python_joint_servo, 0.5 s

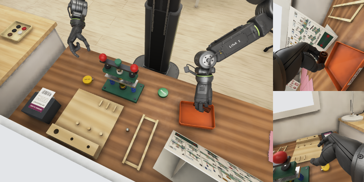R joints -8 47 -18 125 16 -40 92, 470 -191 207, 36 68 -64, 88 -47 0, 29, tips 13 10 104, 13 68 105, 5 36 62, -8 33 56, -18 32 50. L joints 26 66 -61 109 6 -61 59, 472 382 117, 7 40 -91, -100 -2 -8, 18, tips 13 -23 104, 20 -54 106, 6 -53 105, -9 -36 47, -18 -35 43. Torso joints 821. Base. Camera 850 268 798, -43 -22 -87, -41 91 -3
right.servo_j([-0.135, 0.824, -0.306, 2.173, 0.284, -0.698, 1.612])
right.gripper.move(0.029)
right.move_thumb(0.013, 0.010, 0.104)
right.move_index(0.013, 0.068, 0.105)
right.move_middle(0.005, 0.036, 0.062)
right.move_ring(-0.008, 0.033, 0.056)
right.move_little(-0.018, 0.032, 0.050)
left.servo_j([0.460, 1.154, -1.063, 1.895, 0.099, -1.063, 1.038])
left.gripper.move(0.018)
left.move_thumb(0.013, -0.023, 0.104)
left.move_index(0.020, -0.054, 0.106)
left.move_middle(0.006, -0.053, 0.105)
left.move_ring(-0.009, -0.036, 0.047)
left.move_little(-0.018, -0.035, 0.043)
torso.move(0.821)
base.move(0.000, 0.000, 0.000)

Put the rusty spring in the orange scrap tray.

right.servo_j([-0.136, 0.824, -0.306, 2.174, 0.283, -0.697, 1.612])
right.gripper.move(0.030)
right.move_middle(0.005, 0.036, 0.063)
right.move_ring(-0.008, 0.034, 0.056)
right.move_little(-0.018, 0.032, 0.051)
left.servo_j([0.478, 0.982, -1.188, 1.712, -0.095, -1.156, 0.914])
left.gripper.move(0.003)
left.move_thumb(0.014, -0.031, 0.102)
left.move_index(0.019, -0.048, 0.104)
left.move_middle(0.005, -0.050, 0.104)
left.move_ring(-0.009, -0.035, 0.047)
